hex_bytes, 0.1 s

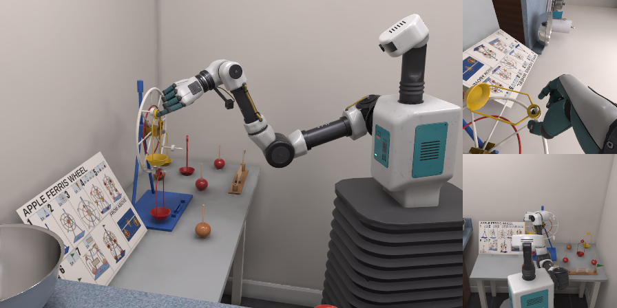R -192 340 1317, -82 56 14, -19 -4 -98, 30, tips 15 15 124, 15 78 126, 6 43 74, -10 40 66, -22 40 59. Base. Camera 738, 1 34 94, 100 -4 0

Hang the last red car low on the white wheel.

8347817508138578D7B05800800800800800800800800800800800800800800800800800800
